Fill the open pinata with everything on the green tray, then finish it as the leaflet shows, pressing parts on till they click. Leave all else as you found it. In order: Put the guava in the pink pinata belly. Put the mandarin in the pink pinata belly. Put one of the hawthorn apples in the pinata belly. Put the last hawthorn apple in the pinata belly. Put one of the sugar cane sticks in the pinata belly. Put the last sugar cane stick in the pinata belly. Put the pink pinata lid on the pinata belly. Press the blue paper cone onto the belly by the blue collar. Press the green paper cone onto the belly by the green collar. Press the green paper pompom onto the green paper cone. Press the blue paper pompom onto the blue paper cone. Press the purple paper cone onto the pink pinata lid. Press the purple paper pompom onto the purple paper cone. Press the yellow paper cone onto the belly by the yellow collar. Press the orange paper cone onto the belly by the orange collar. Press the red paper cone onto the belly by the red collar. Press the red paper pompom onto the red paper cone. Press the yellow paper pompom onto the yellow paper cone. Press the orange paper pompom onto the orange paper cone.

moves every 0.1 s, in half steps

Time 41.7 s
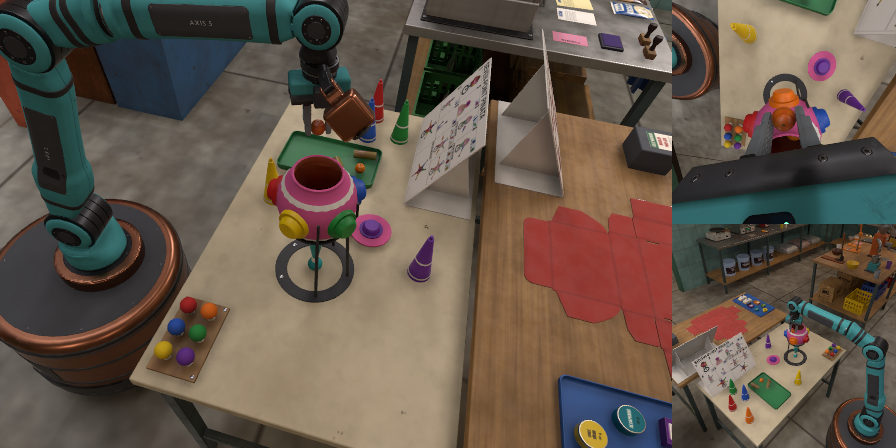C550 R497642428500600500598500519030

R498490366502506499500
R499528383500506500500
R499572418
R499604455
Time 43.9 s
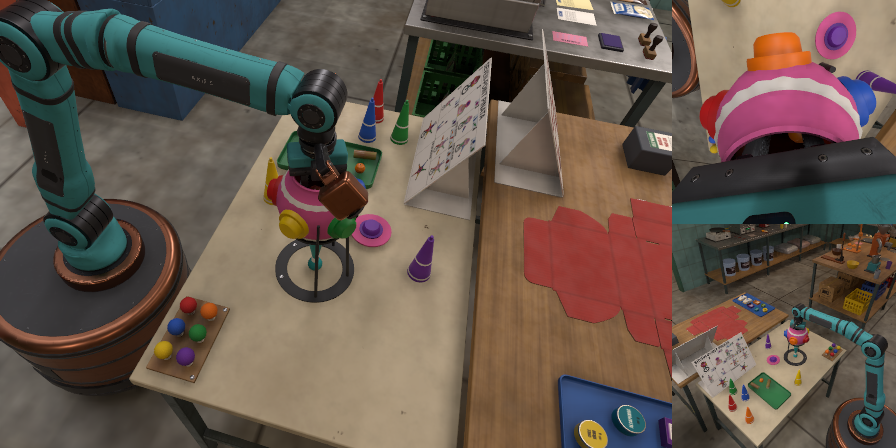C550 R497668410500600500599500516035

hold
R498488501
R498470501
R498442501
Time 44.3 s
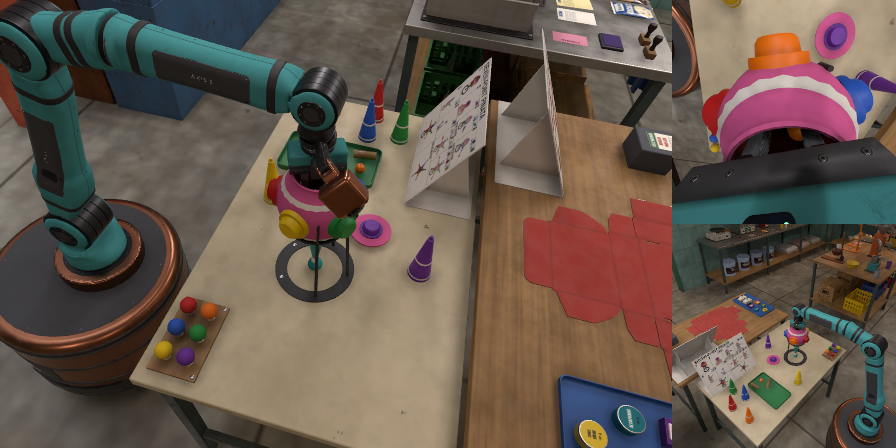C550 R497666409500600500599500516035

R498410501
R497384505
R498366509
R503380536500500500503
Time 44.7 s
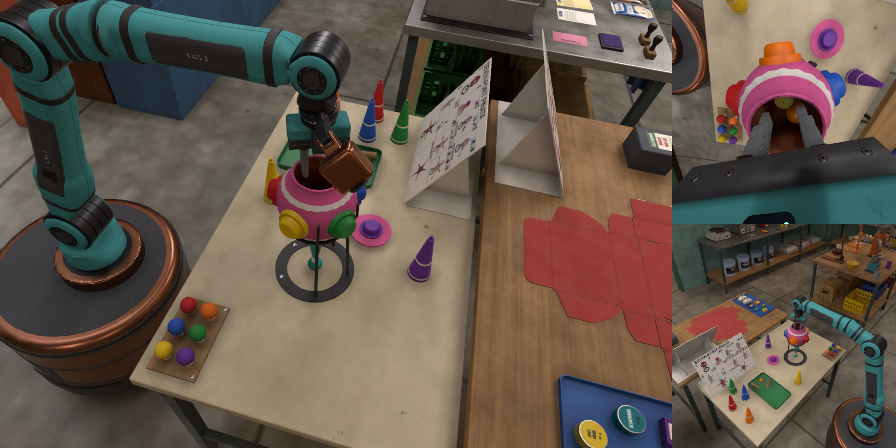C550 R497649410500600500599500516035

R509414576
R517460613501502502506
R522502635
R527534638
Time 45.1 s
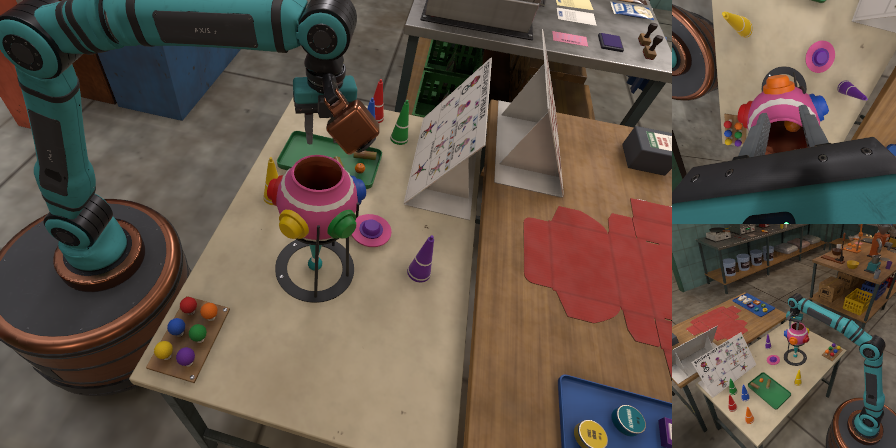C550 R500643426499600500599501515041

R533556634
R535572627500500500505
R537586619
R539596610
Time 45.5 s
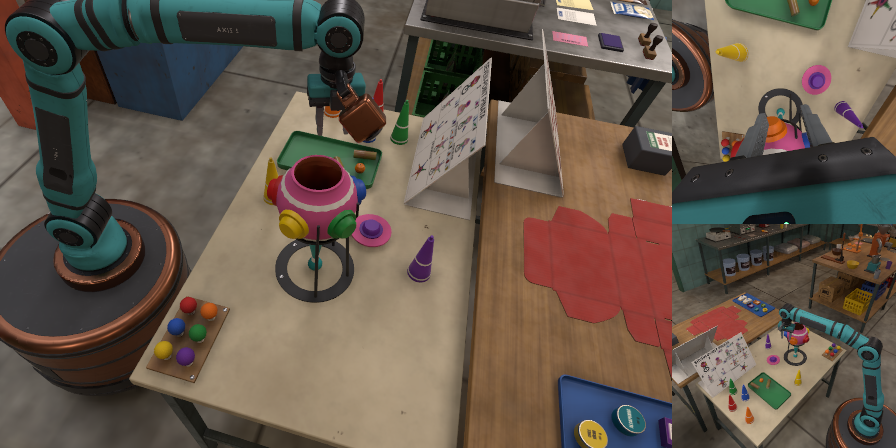C550 R505654445499600500599501515046

R541602603
R543608596
R544612592
R547616587
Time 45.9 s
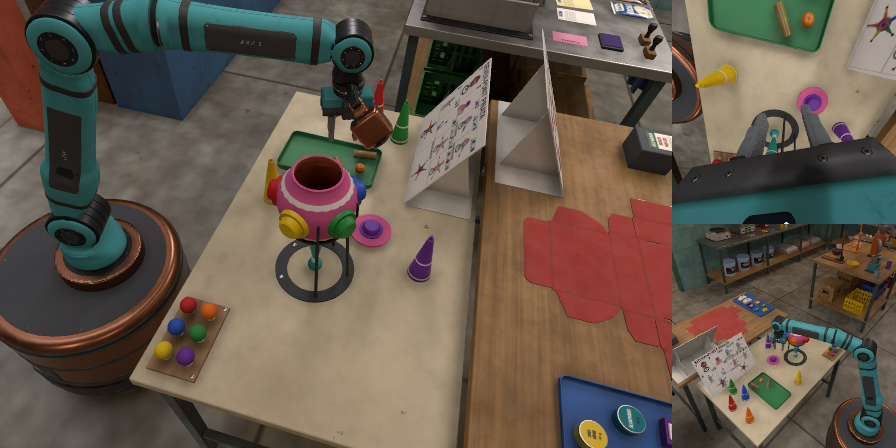C550 R512671460499600500599501515046

R546616583
R546616583
R547614585501500498500
R545614587
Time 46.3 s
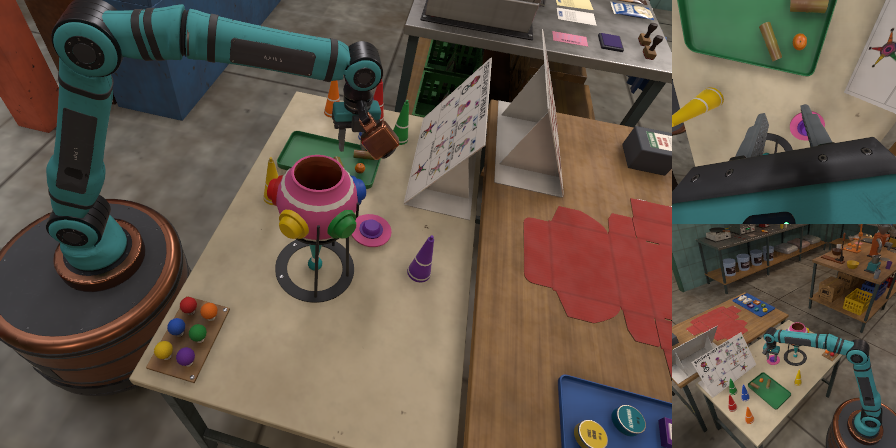C550 R520689473499600500599501515046

R546610589
R542608592
R540600591
R532586585
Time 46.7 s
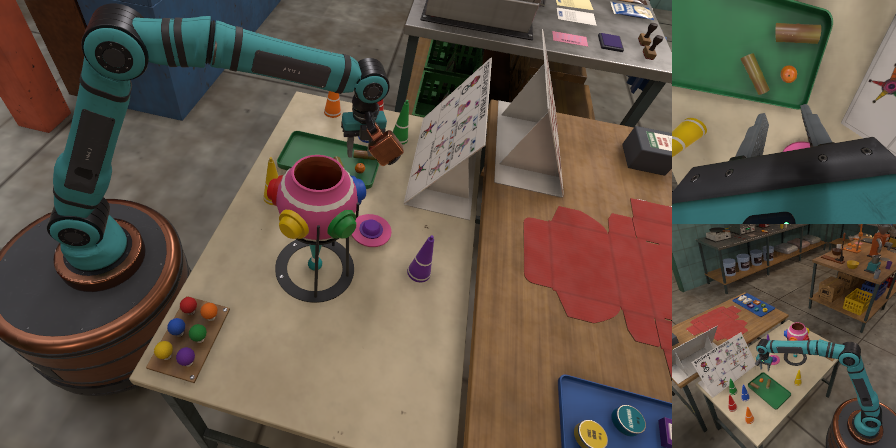C550 R527706486500600500599500515046

R524566570
R515544550
R507524527
hold
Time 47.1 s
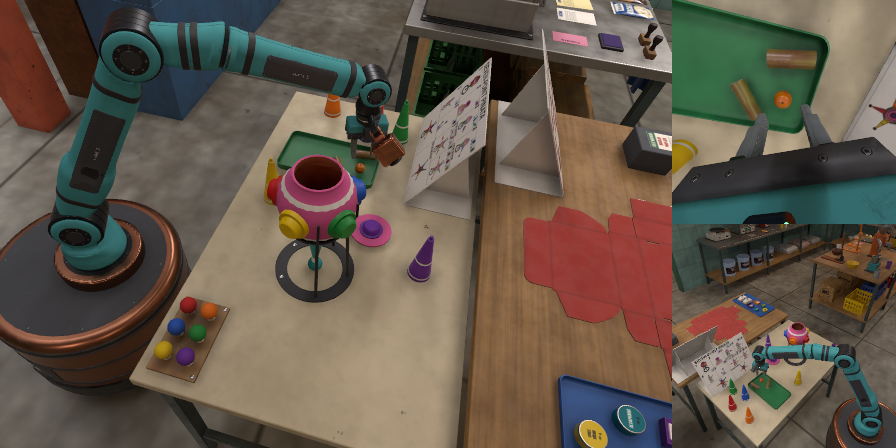C550 R530714494500600500599500515046

hold
hold
R499510502500498500500
R497524503
R497544503
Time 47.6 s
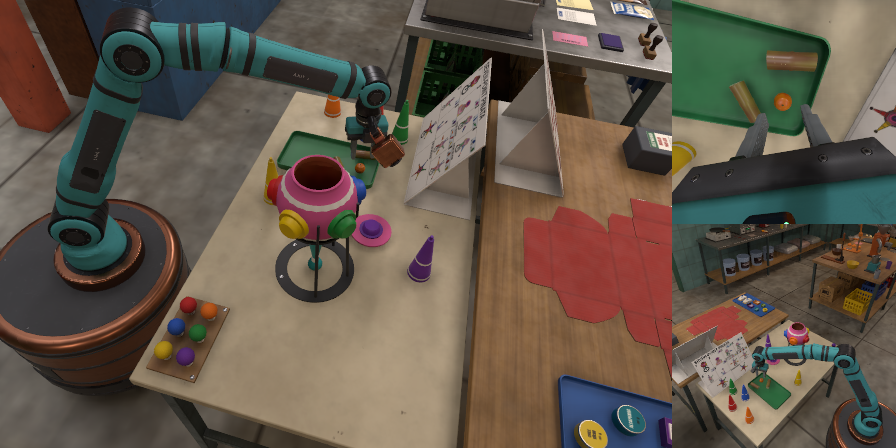C550 R530715494500600500599500516046

R496558501
R496562501499500498500
R496558501
R498544501
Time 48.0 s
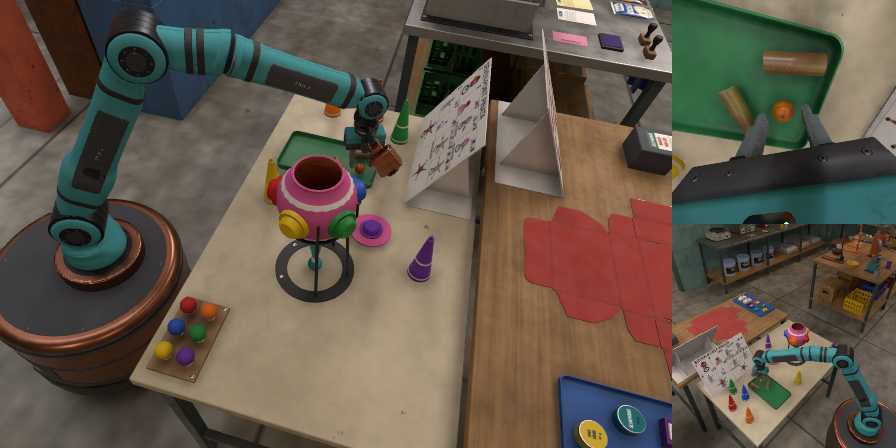C550 R529725495500600500599500516046

R498530501
R498518501
hold
hold
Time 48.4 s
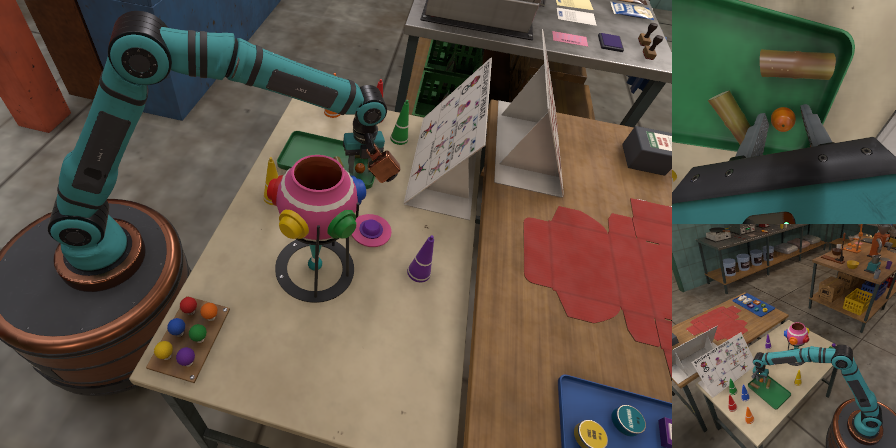C550 R529729495500600500599500516046

R498498501500500500497
hold
R498496501500500500497
hold
